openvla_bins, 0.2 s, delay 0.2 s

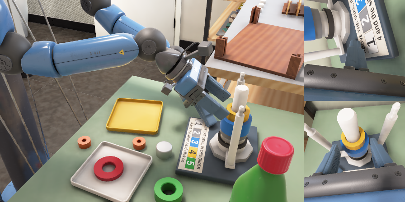R 169 7 708, 78 60 18, -25 56 -79, 64. L 168 59 849, 44 86 -28, -27 42 87, 0. Base. Camera 1418, -1 -81 -58

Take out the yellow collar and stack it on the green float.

136 130 127 128 128 128 175 128 128 128 128 128 128 0 128 128 128
